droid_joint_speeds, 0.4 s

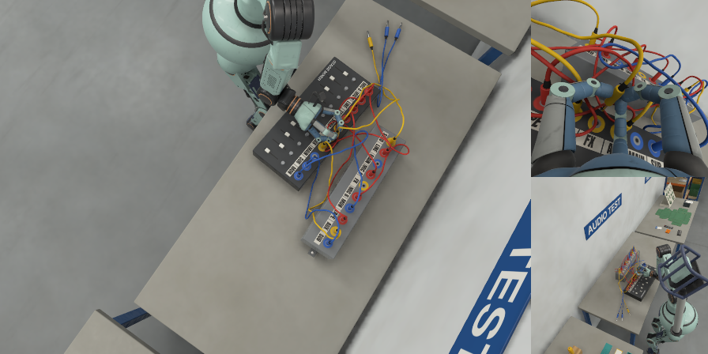R joints 50 42 136 130 90 -88, 417 -256 973, 99 -2 -12, -2 -100 -2, 8, tips 0 -17 132, 7 7 129, -7 6 131. Torso joints 277. Base. Camera 433 -694 2143, -11 17 -98, 84 54 0

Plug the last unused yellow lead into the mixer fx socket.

[0.07, -0.09, 0.01, -0.15, -0.19, 0.07, 1.00, 0.000, 0.001, 0.003, -0.012, 0.012, 0.002, 0.028, 0.009, -0.014, 0.000, 0.000, 0.000, 0.000]
